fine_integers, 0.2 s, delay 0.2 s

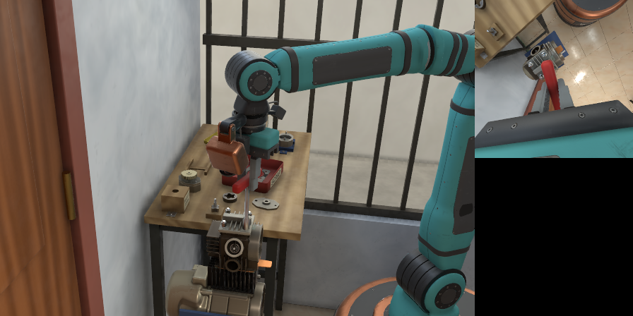R 563 182 212, 0 0 -100, -86 51 0, 18. Base. Camera 590 1138 712, 0 -91 -42, -100 -1 3
56349,18167,21242,-15496,27304,57,1754,0,0,0

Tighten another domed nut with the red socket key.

56410,17981,21119,-203,31466,-59,17,-1,0,1
